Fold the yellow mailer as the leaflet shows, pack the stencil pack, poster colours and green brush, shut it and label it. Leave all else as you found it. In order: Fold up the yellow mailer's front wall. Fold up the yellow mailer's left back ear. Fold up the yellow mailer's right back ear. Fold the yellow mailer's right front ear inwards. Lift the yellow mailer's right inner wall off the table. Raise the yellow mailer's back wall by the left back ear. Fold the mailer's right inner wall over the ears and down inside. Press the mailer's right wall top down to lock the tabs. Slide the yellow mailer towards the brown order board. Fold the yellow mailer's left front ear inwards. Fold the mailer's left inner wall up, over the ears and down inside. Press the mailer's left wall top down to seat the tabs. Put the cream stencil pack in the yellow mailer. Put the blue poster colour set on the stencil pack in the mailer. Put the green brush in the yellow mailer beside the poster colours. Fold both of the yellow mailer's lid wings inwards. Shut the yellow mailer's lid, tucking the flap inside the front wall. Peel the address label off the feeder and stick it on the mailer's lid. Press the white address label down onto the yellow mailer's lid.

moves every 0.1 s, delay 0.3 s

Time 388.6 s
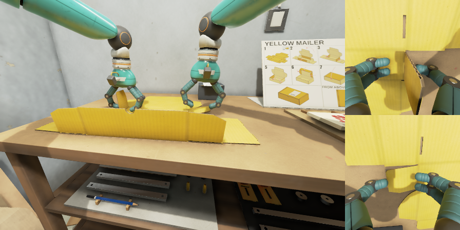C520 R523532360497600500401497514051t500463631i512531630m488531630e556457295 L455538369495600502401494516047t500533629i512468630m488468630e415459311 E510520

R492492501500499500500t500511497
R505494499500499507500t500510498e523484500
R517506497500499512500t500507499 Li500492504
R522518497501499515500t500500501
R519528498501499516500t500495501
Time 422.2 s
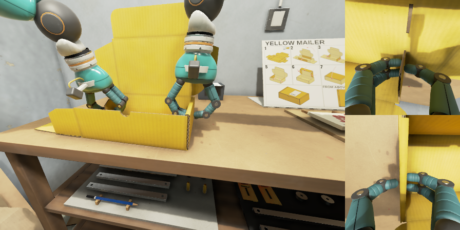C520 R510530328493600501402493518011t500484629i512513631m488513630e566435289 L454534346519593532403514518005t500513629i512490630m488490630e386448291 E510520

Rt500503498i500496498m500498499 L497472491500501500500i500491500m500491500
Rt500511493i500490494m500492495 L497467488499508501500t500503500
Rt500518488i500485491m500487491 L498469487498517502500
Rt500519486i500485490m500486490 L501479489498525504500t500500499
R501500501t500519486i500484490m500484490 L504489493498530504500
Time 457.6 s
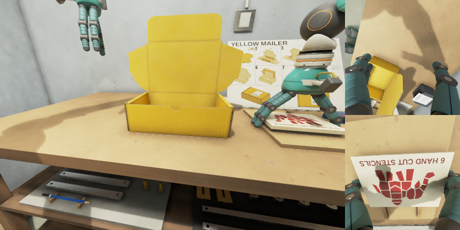C520 R580537332502600500403502522126t500410636i512588638m488588638e606441273 L443487361500600500471500596126t500575645i512426647m488426647e401443301 E510520

Rt500505502i500497501m500497502
Rt500506503i500495503m500495504
Ri500493503m500494503
Rt500505503i500492504m500495503
Rt500506503i500492504
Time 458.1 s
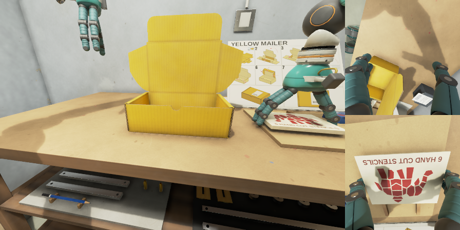C520 R580536332501600500403501522126t500416640i512585640m488586638e606441273 L443487361500600500471500596126t500575645i512426647m488426647e401443301 E510520

Rt500508504
Rt500509504i500491504m500495503
R500499500t500510504i500490504m500494503
R500488500t500510505i500489505m500493504e499493498
R500474500e500485493
R496464499t500511505i500488505m500492503e501483491
R491462497t500513505i500488505m500492503e499481491
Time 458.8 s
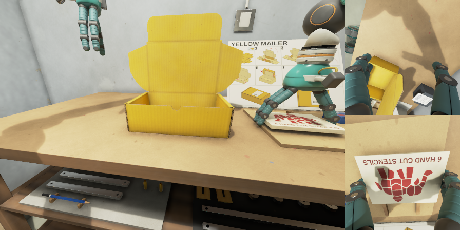C520 R580534332501600500403501522126t500417641i512583641m488583641e606440272 L443487361500600500471500596126t500575645i512426647m488426647e401443301 E510520

R486464496e496481493
R484470496t500515506i500487506m500492504
R489483497
R496494499
hold
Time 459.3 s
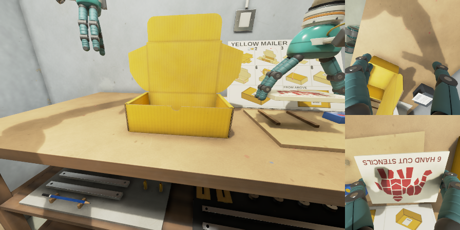C520 R575515330500600500402500522126t500418641i512582641m488582641e605430268 L443487361500600500471500596126t500575645i512426647m488426647e401443301 E510520

Ri500485506m500491504
R497500500
R481496498500498500500
R461492496500496500500
R446492499500496500500e472489515
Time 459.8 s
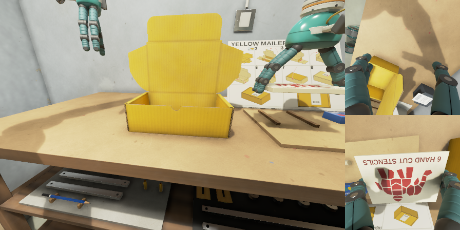C520 R573513330500600500402500522126t500418641i512582642m488582641e605430268 L443487361500600500471500596126t500575645i512426647m488426647e401443301 E510520

R438495503500496500500e462492522
R435498509e456498525
R436502512500499500500e453503525
R436502513500499500500e451508524
R439502514e451510520
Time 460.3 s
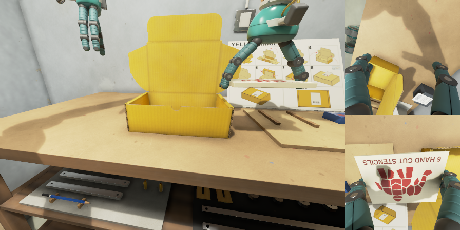C520 R544510331501600500401501516126t500418641i512582642m488582641e588426278 L443487361500600500471500596126t500575645i512426647m488426647e401443301 E510520

R445504515501499501500e452512517
R452504517501499501500e457515513
R462505517e462518511
R472505514e469516508
R485502508
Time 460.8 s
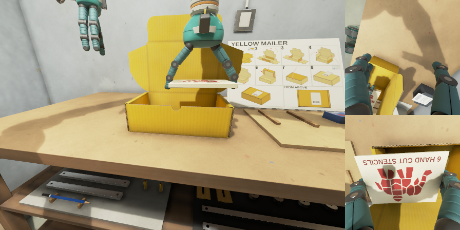C520 R512512340500600499401501514126t500418641i512582642m488582641e561433288 L443487361500600500471500596126t500575645i512426647m488426647e401443301 E510520

hold
hold
R500500500
R500502501
R500512500
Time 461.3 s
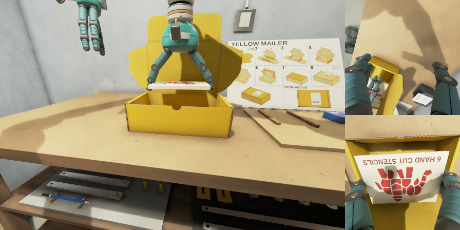C520 R505513343500600500401500514126t500418641i512582642m488582641e553437290 L443487361500600500471500596126t500575645i512426647m488426647e401443301 E510520

R500523499
R500531499
R500534500e496516505
R500535500e496516504
R499532500e496517504
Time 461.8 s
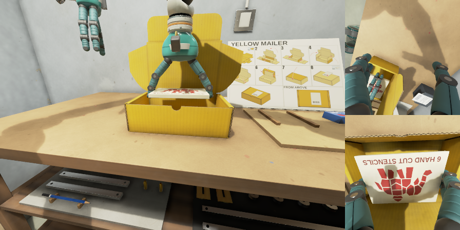C520 R505522343500600500401500514126t500418641i512582642m488582641e553442292 L443487361500600500471500596126t500575645i512426647m488426647e401443301 E510520

R500525500t500513505i500484506
R500515501
R500509500
hold
R500504499
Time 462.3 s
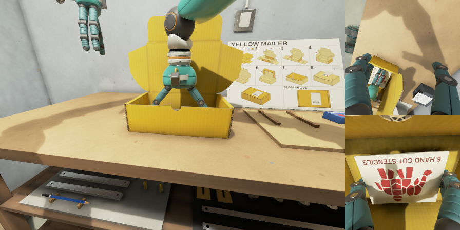C520 R505537344500600500401500514126t500418641i512581642m488582641e551450294 L443487361500600500471500596126t500575645i512426647m488426647e401443301 E510520

hold
Rt500510505i500489505m500495502
Rt500503502i500496502m500498501
R500503499t500499500i500501500m500501500
R500502499t500499499i500502499m500502499
Rt500498498i500503498m500503498
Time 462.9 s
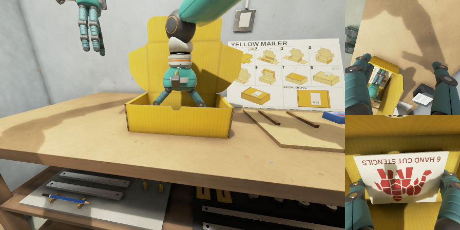C520 R505537344499600500401499514126t500416640i512581642m488582641e552450294 L443487361500600500471500596126t500575645i512426647m488426647e401443301 E510520

R499501500t500497497i500504497m500504497
R500496500t500492494i500509493m500509493
R500479499i500510493m500510493
R500461500i500507495m500506496e502475494
R500450500i500502499m500502499
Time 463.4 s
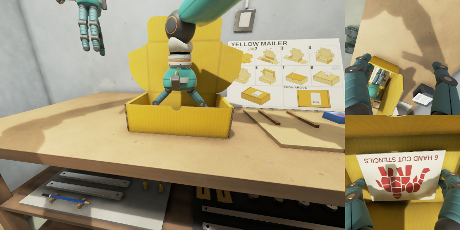C520 R505537344500600500401500514126t500411636i512587638m488587638e552450294 L443487361500600500471500596126t500575645i512426647m488426647e401443301 E510520

R500451499
R500469500
hold
R500500500
hold
